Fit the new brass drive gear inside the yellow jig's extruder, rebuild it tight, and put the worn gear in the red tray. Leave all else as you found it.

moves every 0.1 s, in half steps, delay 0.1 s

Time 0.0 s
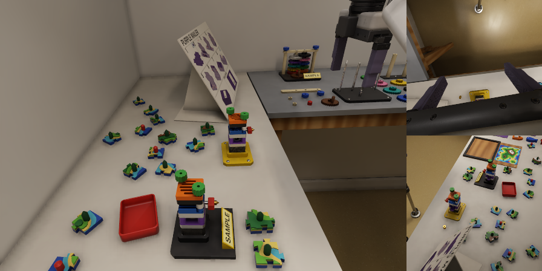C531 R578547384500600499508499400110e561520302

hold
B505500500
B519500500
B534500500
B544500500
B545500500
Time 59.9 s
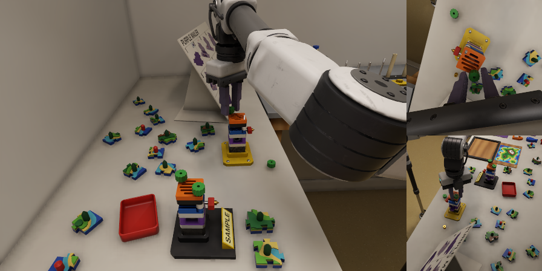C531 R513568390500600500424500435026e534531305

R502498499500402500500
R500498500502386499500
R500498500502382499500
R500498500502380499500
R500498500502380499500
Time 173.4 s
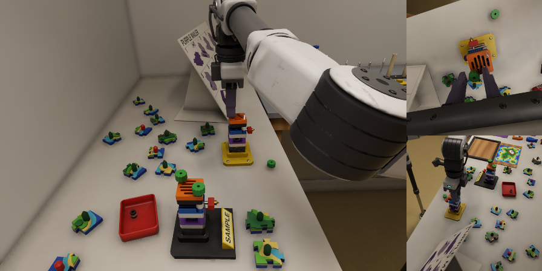C531 R514569390500600500497500400030e534530305

R500470500
R505460496500490500500
R510460492500476500500
R520470483500450500500
R532484475500422500500
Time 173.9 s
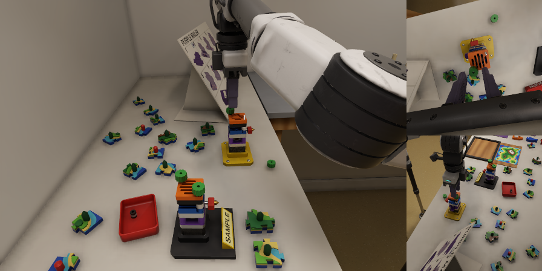C531 R515561389500600500505500400030e535526305

R539496470502404499500
R540500468501398497500
R539502466501396497500
R539506466499396498500e516486461
R541514465499398498500e515496461
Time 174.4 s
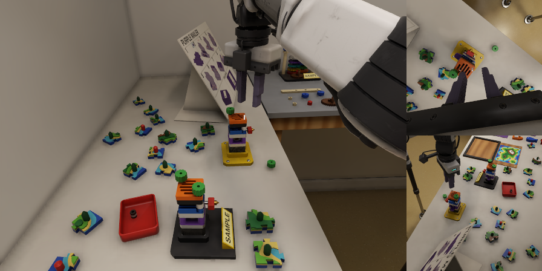C531 R524560381500600501579500439030e541518294

R540528468499398498500e508512460
R538550468500400500500e508514460
R537574471500406500500e499532460
R527590479501430497500e492548469
R513598489501460497500e489550480
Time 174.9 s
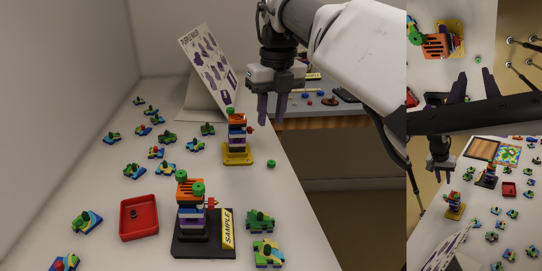C531 R535570372500600500596501527030e543521283

R504586494500482500500e491538491
R503564497
R502536499
R500514500
R498502501
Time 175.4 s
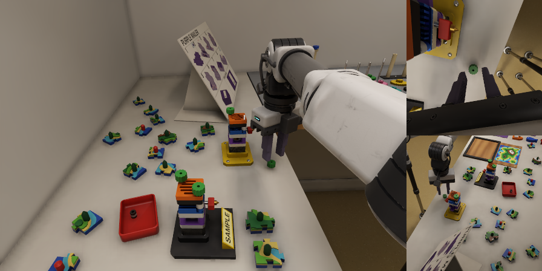C531 R537590371500600500589500545030e541530281

hold
hold
R500510500
R497524499
R497528499
R500526500
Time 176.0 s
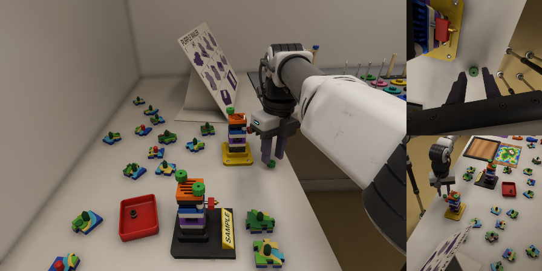C531 R537593371500600500590500544030e540531281

R500516500
hold
hold
R500500500500500500470
hold
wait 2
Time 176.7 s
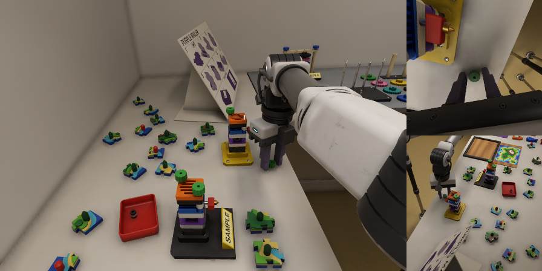C531 R537596371500600500590500544030e540533281

hold
hold
hold
R500488500
R500472500
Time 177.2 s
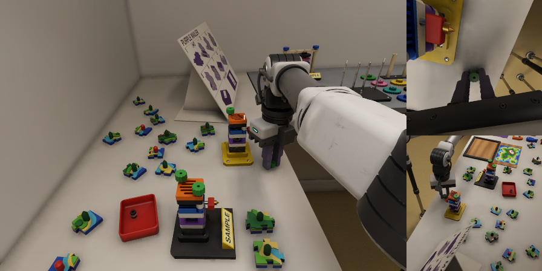C531 R537596371500600500590500544018e540533281

R500450500
R500432500
R500422500500496500500
R499420503500490500500
R494418506500472500500
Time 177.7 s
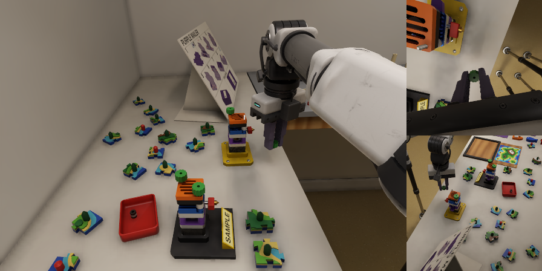C531 R537580371500600500589500546018e542526281

R489416510500450500500e504472520
R483430512499428498500e501478523
R478450516499412498500e497484524
R477468518500404500500e497486524
R477484518500402500500e494496521
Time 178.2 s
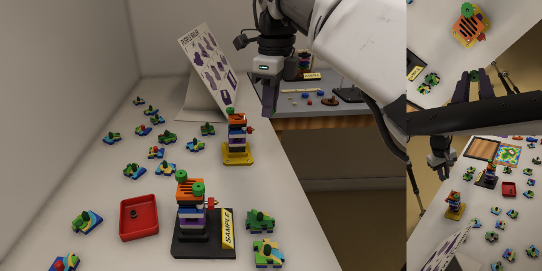C531 R532561374501600500546500589018e543518285

R476494516500402500500e494498519
R476498516500402500500e496492520
R477498518501402502500e494500519
R477500518501402502500e498494520
R476504516502404499500e494502519
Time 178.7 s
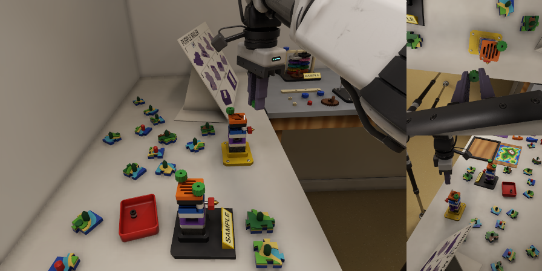C531 R526560379500600500457500590018e542517291

R478506518502406499500e493504517
R483514512500424500500e496500514
R488520508500450500500
R493516504500474500500
hold
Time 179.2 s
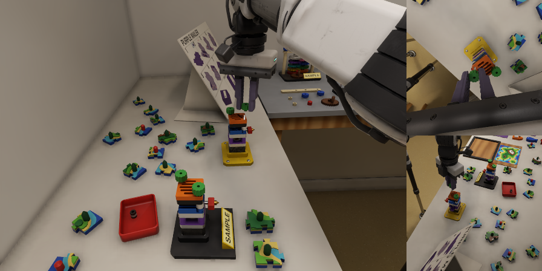C531 R521563382500600500410500544018e541517295

R500502500
hold
hold
R500502500
R500506500
R500510500
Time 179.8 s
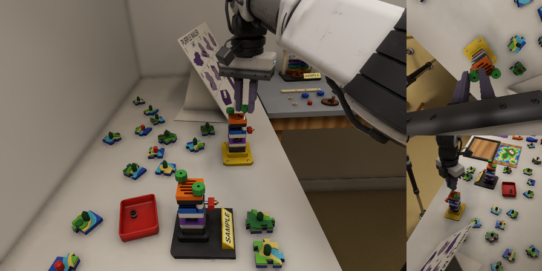C531 R521564382500600500409500542018e541517295

R499512498
R499512498
R500510500
R501510502
R501510502
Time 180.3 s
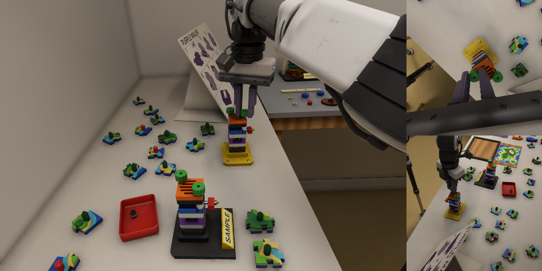C531 R521567382500600500409500542018e541518295

R500508500
hold
hold
R500504500500546500500
R500504500500592500500
R500504500500610500500
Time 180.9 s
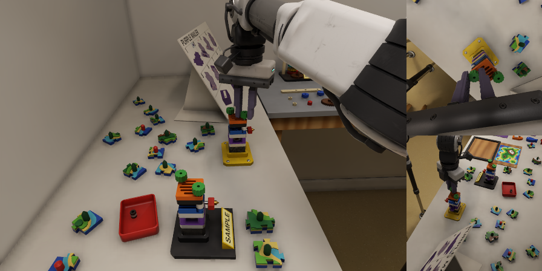C531 R521568382500600499416501554018e540520295

R500504500500612500500
R500504500500614500500e485540501
R500504500500614500500
R500504500500612500500e494516502
R500504500499612503500e500500500
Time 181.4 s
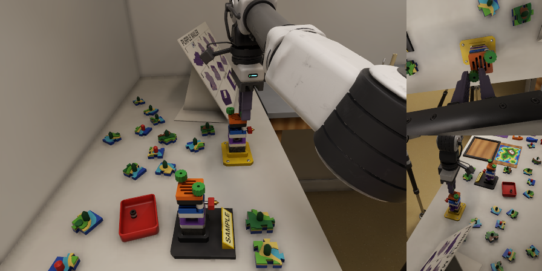C531 R521568382500600500503500600018e536529296

R500504500499612503500
R500504500498614501500e500498500
R502504499498614501500
R502504499498612501500e498506501
R502504499498612501500e502496499
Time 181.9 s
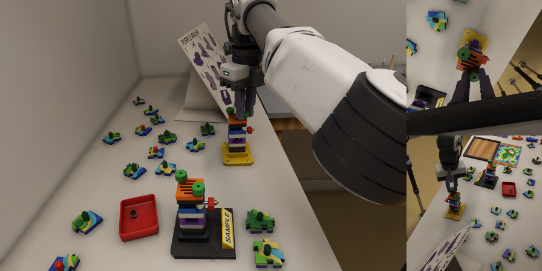C531 R521568382500600500588500548018e536529296

R502502499498614501500
R502502499498614501500e502496499
R502504499499612503500e503492497
R502502499499612503500
R502502499498614501500e500498500
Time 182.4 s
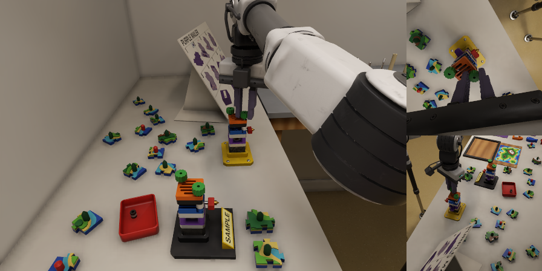C531 R521568382500600500586500448018e536529296

R502502499500614500500e502496499
R502502499498612501500e499504498
R502502499498612501500e501496502
R502502499498612501500
R502502499498612501500e500500500
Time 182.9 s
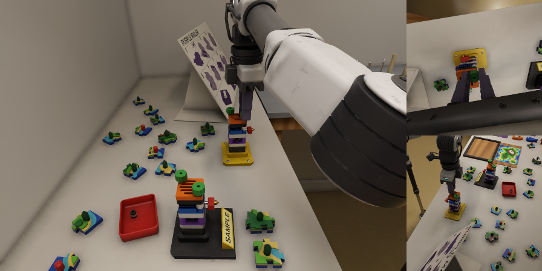C531 R521568382500600500498500400018e536529295

R502502499498612501500e502494499
R502502499498612501500
R500502500498604501500
R500502500498566501500
hold
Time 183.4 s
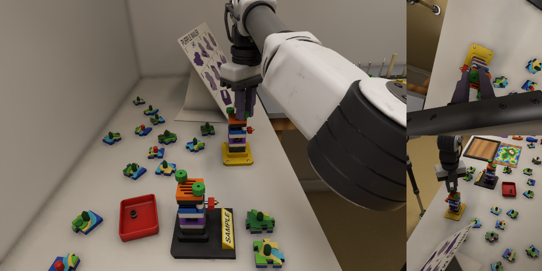C531 R521568382500600500414500450018e535531296

R502502499501504502500
hold
hold
R500500500500500500500
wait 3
R500502500500494500510
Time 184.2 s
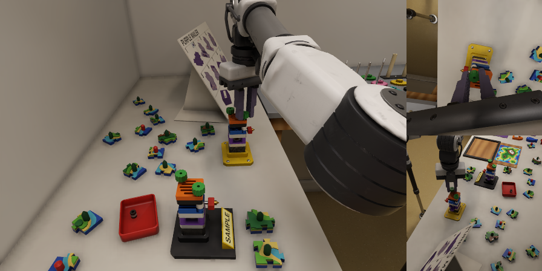C531 R521568382500600500409500459018e535532296

R500502500500482500508
R500502500500444500500
R500502500500404500500
R500502500499384498500
R500500500501380497500
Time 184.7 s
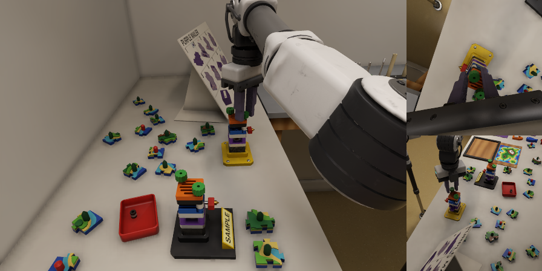C531 R521568382500600500432500427026e536529295

R500500500502380499500
R500500500500380500500
R500498500500380500500e512472498
R500498500502380499500e506488498
R500500500502380499500e500500500
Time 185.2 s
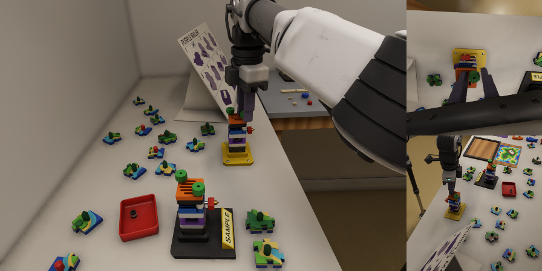C531 R521568382500600500537500407026e539521295

R500500500502380499500e498502501
R500500500502380499500
R500500500501380497500e500500500
R500500500499382498500e499504503
R501500502500382500500e496508501
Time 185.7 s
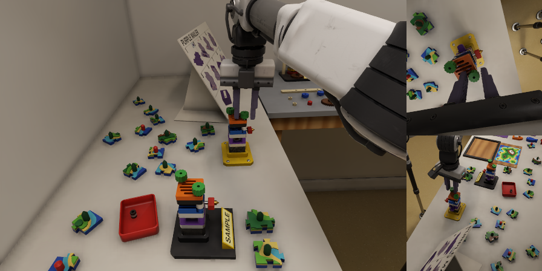C531 R521568382500600500600500493026e540520294

R500500500500380500500e501498497
R500500500502380499500e499504498
R500500500502380499500e500500500
R500500500500380500500e498504501
R500500500500380500500
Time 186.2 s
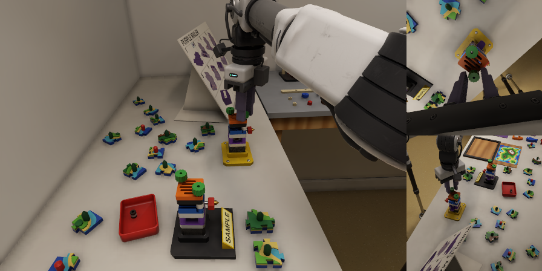C531 R521568382500600500550500587026e540520295

R500500500502380499500e500500500
R500498500502380499500e499500498
R500500500502380499500e496508501
R500500500499380498500e501498502
R500500500499390498500
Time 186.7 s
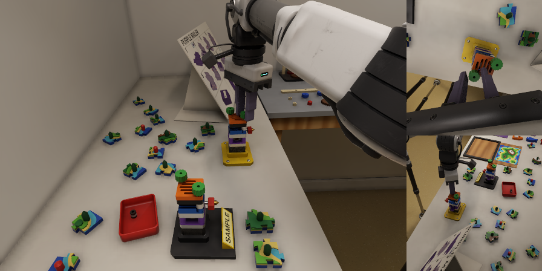C531 R521568382500600500443500582026e540520294

R500500500500430500500
hold
hold
R500500500500500500500
hold
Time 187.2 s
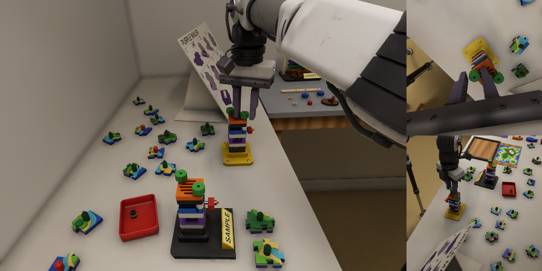C531 R521568382500600500409500542026e541517295

hold
R500500500500506500474
R500500500500518500500
R500500500500556500500
R500500500500596500500
R500500500498616501500e482542504
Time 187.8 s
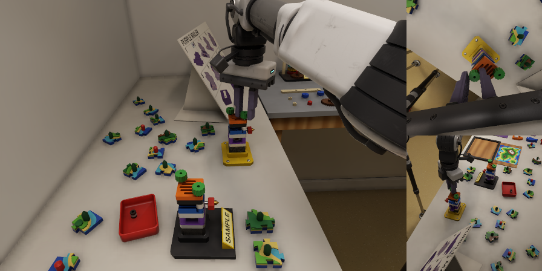C531 R521568382500600500426500567019e540519295

R500500500498620501500
R500500500500620500500
R500500500500620500500
R500500500498620501500e496510501
R500500500498620501500e499502498
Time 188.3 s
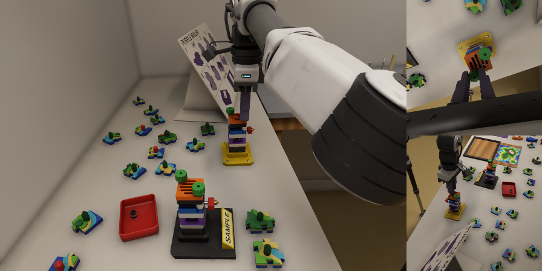C531 R521568382500600500528500596018e536529296

R500500500499618503500
R500500500499620503500e502496499
R500500500498620501500
R500500500498620501500e504490499
R500500500499620503500
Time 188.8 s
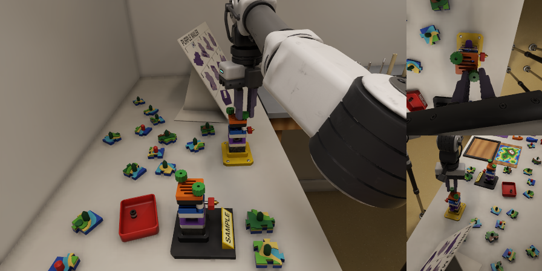C531 R521568382500600500599500517018e536530296

R500500500499620503500e499502498
R500500500501620502500e501496497
R502500499501620502500
R502500499499620503500e502496499
R502500499499620503500e502494499
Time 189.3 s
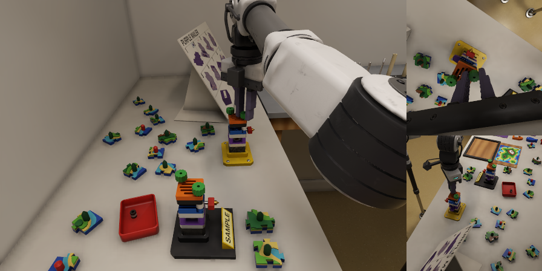C531 R521568382500600500558500419018e536530296

R502500499498620501500e498506501
R502500499498620501500e502496499
R502500499498620501500
R502500499498620501500e502492499
R502500499498620501500e502494499
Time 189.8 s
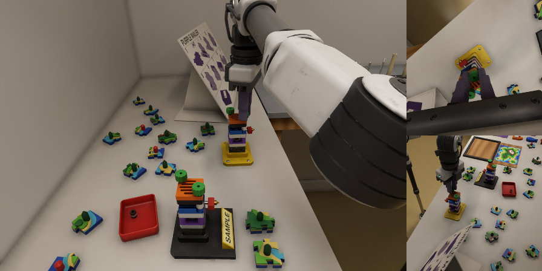C531 R521568382500600500452500412018e536530296

R502500499498612501500
R502500499498570501500
hold
R502500499498504501500
hold
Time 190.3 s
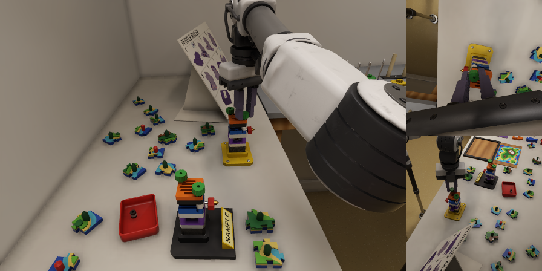C531 R521568382500600500409500459018e536531296

hold
R502500499500494500510
R502500499500482500508
R502500499500442500500
R502500499500402500500
